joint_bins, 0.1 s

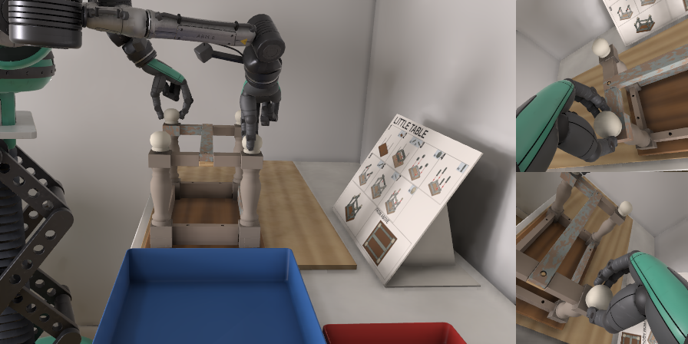R joints 110 85 -112 86 127 -72 -73, 435 -432 251, 1 0 -100, 40 92 0, 32, tips 16 23 124, 24 69 125, 6 72 126, -10 41 57, -22 41 51. L joints 102 11 -100 115 58 -86 104, 376 -97 251, 1 -1 -100, -100 7 -1, 33, tips 16 -22 124, 24 -71 126, 7 -70 125, -10 -42 56, -22 -42 51. Torso joints 322. Base. Camera 25 -1293 459, 43 86 -27, 90 -44 4

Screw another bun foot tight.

127 127 128 126 129 126 124 78 128 122 129 128 131 129 127 131 129 129 127 129 128 128 128 128 126 128 127 129 125 131 52 129 132 128 129 126 129 128 128 129 129 129 128 128 129 128 128 128 128 128
